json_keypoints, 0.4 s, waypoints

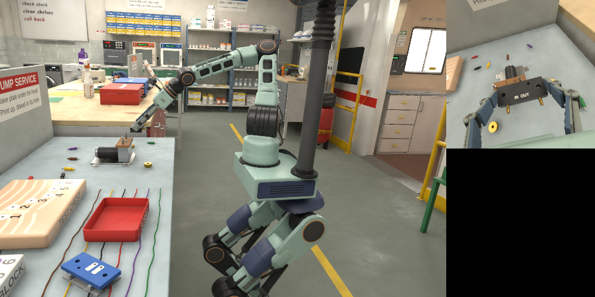R 472 -293 144, 70 -6 -71, -7 -100 1, 107. Base. Camera 397 1008 455, -21 -93 -31, -98 21 5
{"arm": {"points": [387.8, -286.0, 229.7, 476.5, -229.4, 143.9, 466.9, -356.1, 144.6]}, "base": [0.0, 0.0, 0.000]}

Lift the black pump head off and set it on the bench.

{"arm": {"points": [346.5, -315.1, 151.2, 434.1, -262.1, 64.8, 425.4, -381.2, 65.3]}, "base": [-0.1, 0.0, 0.000]}
